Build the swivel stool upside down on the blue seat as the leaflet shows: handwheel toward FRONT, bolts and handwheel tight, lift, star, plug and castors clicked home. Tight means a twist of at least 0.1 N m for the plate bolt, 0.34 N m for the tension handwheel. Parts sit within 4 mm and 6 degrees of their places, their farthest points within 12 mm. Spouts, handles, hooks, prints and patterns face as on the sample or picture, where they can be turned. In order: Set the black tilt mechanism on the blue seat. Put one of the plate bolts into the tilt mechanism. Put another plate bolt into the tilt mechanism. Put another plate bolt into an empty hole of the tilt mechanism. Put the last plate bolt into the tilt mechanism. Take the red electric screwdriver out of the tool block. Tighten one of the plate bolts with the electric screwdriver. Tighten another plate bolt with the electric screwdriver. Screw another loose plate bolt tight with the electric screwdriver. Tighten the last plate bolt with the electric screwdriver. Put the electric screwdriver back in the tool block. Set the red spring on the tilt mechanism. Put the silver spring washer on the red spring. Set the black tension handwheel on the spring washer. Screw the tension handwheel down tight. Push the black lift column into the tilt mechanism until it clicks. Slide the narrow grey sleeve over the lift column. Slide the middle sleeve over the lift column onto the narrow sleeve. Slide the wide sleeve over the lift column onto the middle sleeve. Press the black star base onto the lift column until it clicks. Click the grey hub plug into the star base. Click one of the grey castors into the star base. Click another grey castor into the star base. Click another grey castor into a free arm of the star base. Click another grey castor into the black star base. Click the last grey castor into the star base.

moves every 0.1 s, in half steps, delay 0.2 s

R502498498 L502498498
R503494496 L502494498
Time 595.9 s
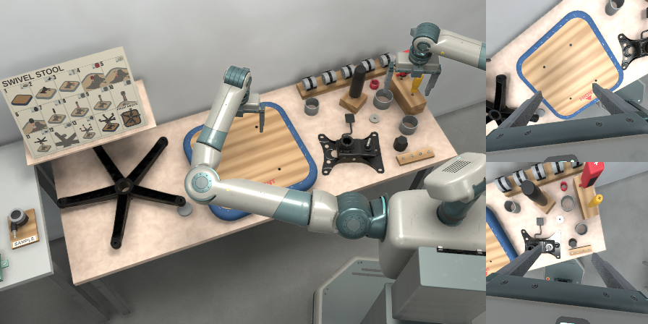C560 R628872523500600500599500489128e703816484 L485882497500600500599500489128e460838419

R501486496e496490501 L502484498e502484502
R501472496e496476501 L501470496e500470502
R502456498e496460501 L503456496e500456502
R502444498e496450501 L503444496e501448504
R502432498e494442499 L502432498e501440506
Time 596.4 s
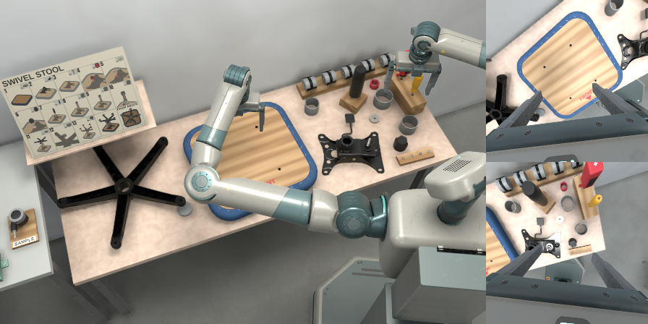C560 R628869523500600500599500489128e703812484 L485879497500600500599500489128e460834419

R502436498e494444501 L500434498e501440504
R503438496e494446501 L502436498e501440504
R503448496e496450501 L503446496e502444502
R502448498e496452501 L502448498e502446502
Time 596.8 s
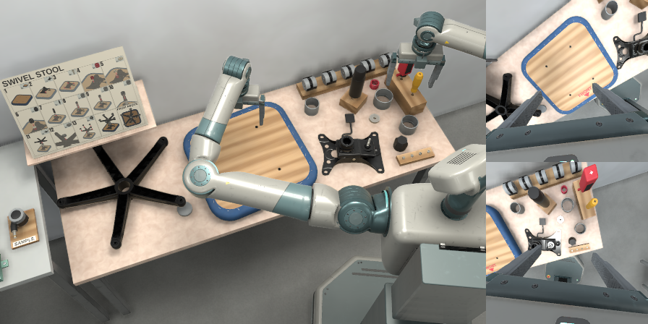C560 R628857523500600500599500489128e703802484 L485867497500600500599500489128e460824419

R502448498e496452501 L502446498e502448502
R500448498e496454501 L502448498e501448504
R501450496e496454501 L503448496e502448502
R503450496e496454501 L503450496e502448502
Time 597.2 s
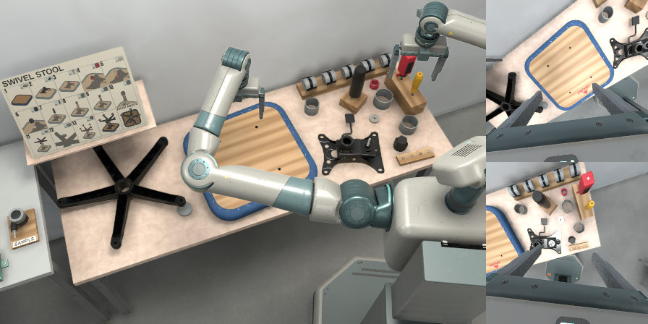C560 R628849523500600500599500489128e703793484 L485859497500600500599500489128e460815419

R503450496e496454501 L502450498e502450502
R502452498e496456501 L502452498e502450502
R502454498e496456501 L500452498e502450502
R502454498e495458503 L501452496e502452502
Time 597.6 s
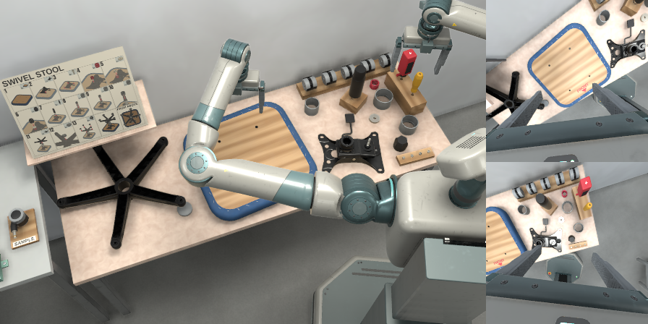C560 R628841522500600500599500489128e703784484 L485851497500600500599500489128e460807419

R503452496e495456503 L503452496e500450502
R503458496e497456504 L503458496e500450500
R503470496e500468502 L502468498e502460500
hold
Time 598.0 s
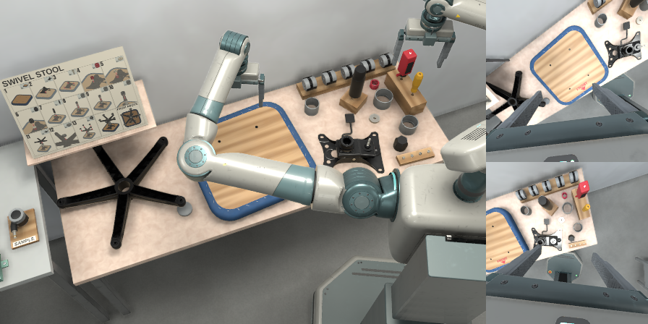C560 R628833523500600500599500489128e703776484 L485843497500600500599500489128e460799419

hold
hold
R500496498
L503496496
